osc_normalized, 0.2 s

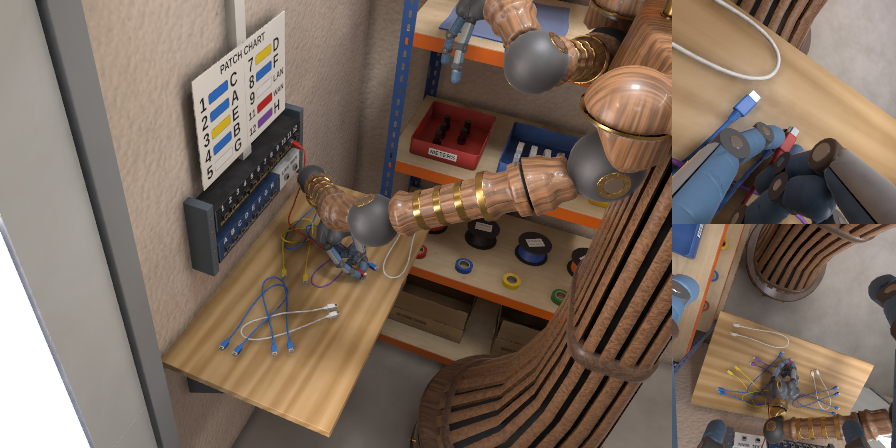R 355 -166 592, -19 15 -97, 43 90 5, 195, tips 0 -110 179, 109 0 179, 0 109 179, -109 0 179. L 551 51 28, -58 19 -79, -75 25 61, 0, tips 0 -20 147, 13 1 181, 0 25 107, -14 0 181. Base. Camera 266 1226 1254, 22 -72 -66, -94 -34 5

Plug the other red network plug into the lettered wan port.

[0.000, 0.000, 0.000, 0.000, 0.000, 0.000, -1.00, 0.000, 0.000, 0.000, 0.000, 0.000, 0.000, 0.000, 0.000, 0.000, 0.000, 0.000, 0.000, 0.000, 0.000, 0.000, 0.000, 0.000, 0.000, 1.00, 0.000, -0.002, 0.007, -0.033, -0.005, -0.017, 0.000, 0.000, 0.000, 0.036, -0.004, -0.019, 0.000, 0.000, 0.000]
